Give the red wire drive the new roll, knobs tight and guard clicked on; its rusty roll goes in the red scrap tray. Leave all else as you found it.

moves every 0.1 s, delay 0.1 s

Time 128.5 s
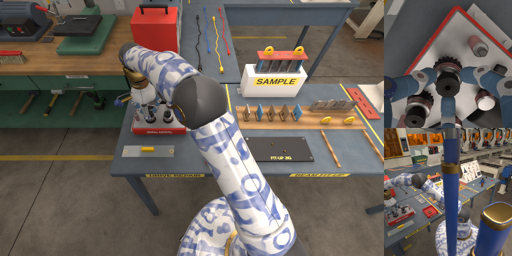C554 R456639375500600501485500599028t500479647i520511647m481511647e503558311

R500500500500503501500t500504498i495497498m504497498
R500500500500504501500t500510496i489494494m511493494
R500500500500510500500t500510495i488493493m513492493
R500499500500516500500t500512494i486493492m515491491
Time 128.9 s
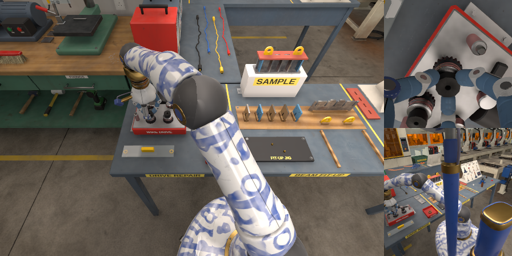C554 R456639375500600501491499600022t500481646i516509645m483510646e503558311

R500499500500521500500t500514493i484492491m517489490
R500499500500524500500t500515493i482491490m518488489
R500499500500525500500
R500499500500525500500i482492490
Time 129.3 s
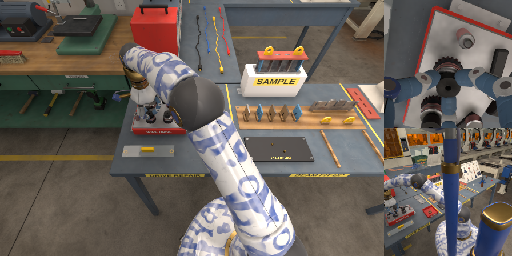C554 R456639375500600500522500597021t500482646i516508645m484511645e501558310

R500499500500525500500
R500499500500525500500
R500499500500525500500
R500499500500525500500
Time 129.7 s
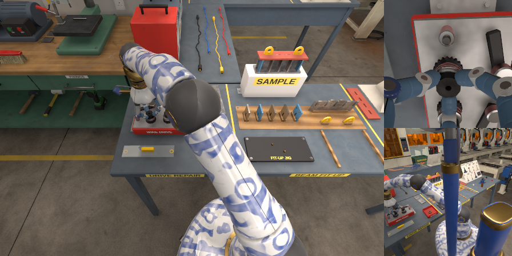C554 R456639375500600500560500580021t500482646i516508645m484511645e499559309

R500499500500525500500
R500499500500525500500i481494490m516485490
R500498500501525500500
R500499499501526500500
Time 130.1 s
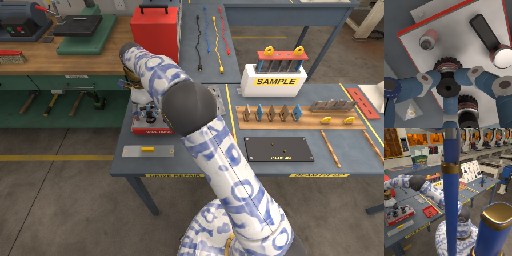C554 R456639375500600500582500557020t500482646i516507645m485512645e498559308

R500499499500526500500t500516492i477494488m518482487
R500499500500525500500t500518490i474493485m520480484
R500498500500525500500t500520489i471493483m521478483
R500498499500524500500m521477482
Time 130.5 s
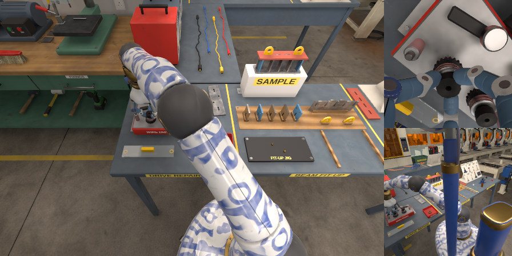C554 R456639376500600500598500519019t500483645i516506645m486513645e496560307

R500498499500519500500i471494483
R501498499500513500500i471495483m520476482
R500499499500495500500
Ri470497483m519475482
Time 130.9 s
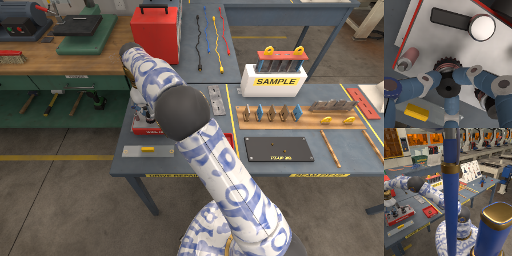C554 R456639376500600500600500501019t500483645i517505645m486513645e495560306

R500499499
hold
Ri471497483m520474482
Rt500511495i483497492m513486491
Rt500501500i498500500m501499500
Rt500499500i501500500m499500500
Rt500499500i501501500m499500500
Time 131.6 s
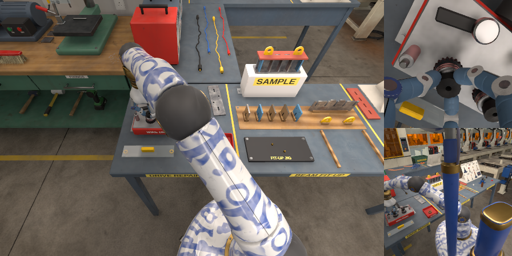C554 R456639376500600500600500509022t500482646i517506646m485514646e495560307

Rt500498499i500501499m498500499
Rt500498499i501502499m498500499
Rt500492500i505506500m493502500
Rt500492501i507508501m493501501
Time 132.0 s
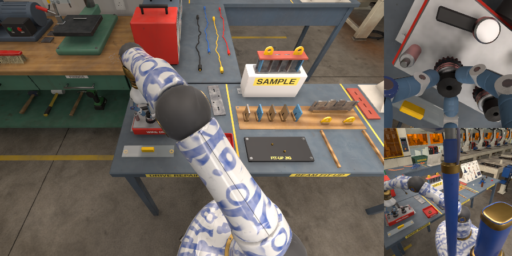C554 R456639375500600500600500509029t500478645i520509645m481515645e495560307

Rt500493501i505506501
Rm497499501
R500496500
R500487500i500500501
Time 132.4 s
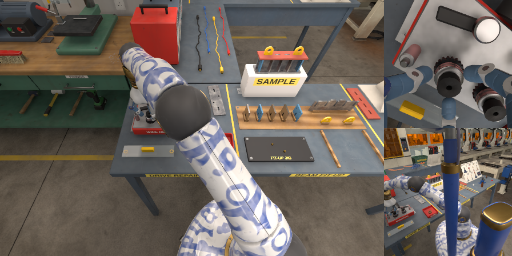C554 R456639375500600500600500509041t500471646i525514646m476515646e495560307

R500479500500497500500m499500500
R501475500500491500500
R501478494500483500500
R501484483500474500500
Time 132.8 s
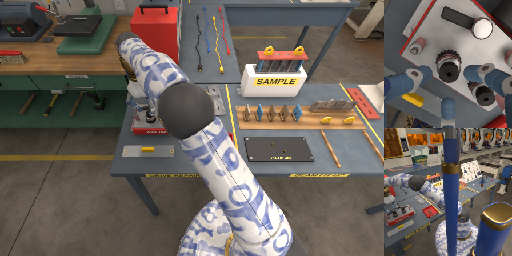C554 R456630375500600500598500522041t500471646i525514647m475515646e497557305

R501491471500467500500
R502496464499465500500
R503498462499464500500
R503499461500464500500
